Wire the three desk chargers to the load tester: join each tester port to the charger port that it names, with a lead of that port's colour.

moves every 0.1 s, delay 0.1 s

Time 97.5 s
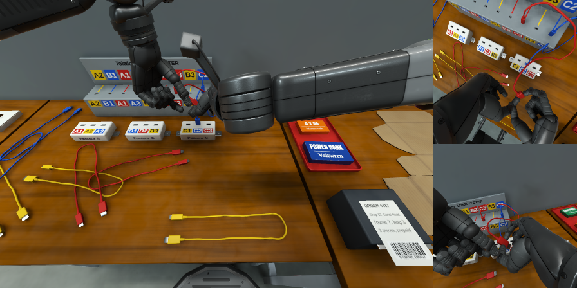C550 R489565333436571530542500591005t520532607i520559608m506545562r490543556l478542551e586519287 L482558327564571470564429470010t515471624i515435626m506456574r490460566l478461560e408518283 E500536

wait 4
L501498499
hold
hold
hold
Rt500508496i500490494 L504501505499499500500i500501500
Rt500507497i500491495 L508503511t500495499i500505499m500500499l500500499
L510505513498499501500t500498500i500502500m499500500l501500500
Rt500506497i502492496 L509504512t500496499i500504499l500500499
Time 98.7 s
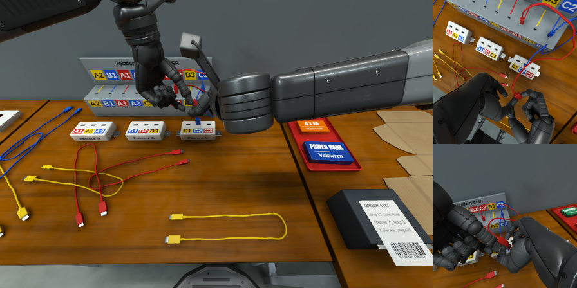C550 R489565334436571530542500591005t520532607i518559607m506545562r490543556l478542551e586519287 L483558329564570469564429471009t515470624i515436625m506456574r490460566l478461560e411518285 E500536

Ri501493496 L508503509t500501500i500499500m500500501l501500500
L507502507
Rt499505498 Lt500502501
hold
hold
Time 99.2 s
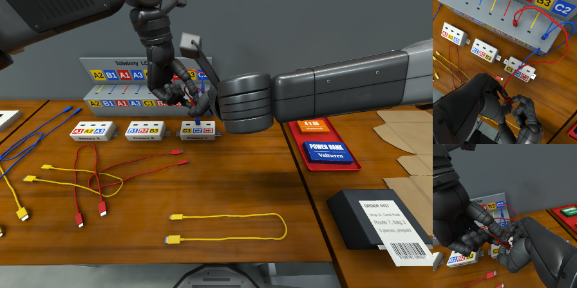C550 R489565333436571530542500591005t520532607i518559607m506545562r490543556l478542551e586519287 L487560334564571469565429472007t515469624i516437625m506457575r490460566l479461559e416519288 E500536

L500499499t500495500i500503500
Lt500494500
Lt500494500i500504501
Lt500495500i500504500
Lt500495500i501505500
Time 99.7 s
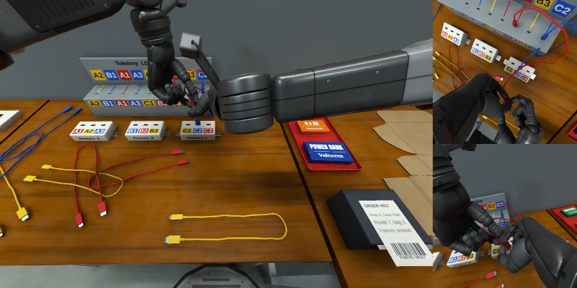C550 R489565333436571530542500591005t520532607i518559607m506545562r490543556l478542551e586519287 L487560334564571469565429472001t515465625i516440625m506456575r490460566l479461559e416519288 E500536

Lt500500499i501506500
Lt500496499i500504499m500500499
Lt501491497i501508497m500500498r500499498l500500499
Lt501486495i502511495m500500497r500500497l500500497
Li502512495m500500497
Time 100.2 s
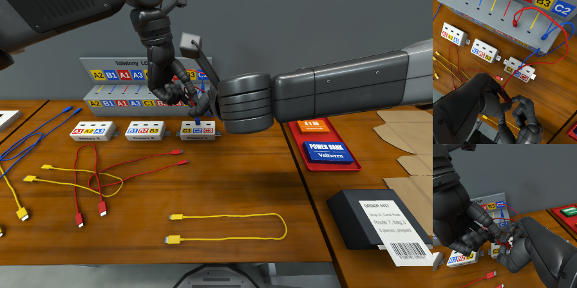C550 R489565333436571530542500591005t519532607i518559607m506545562r490543556l478542551e586519287 L487560334564571469565429472000t515463625i516443626m506456574r490460566l479461559e416519288 E500536

Rt500503499i501497498 Lt501487495m500500497r500500497l501500497
Rt500500499i500499500 Lt501487496m500500497r500500497
R501499499t500499500i500501500 Lm500500497l500500498
Rt500498500i500502500 Lm500500497r500500497l500500498
Rt500497500i500502500
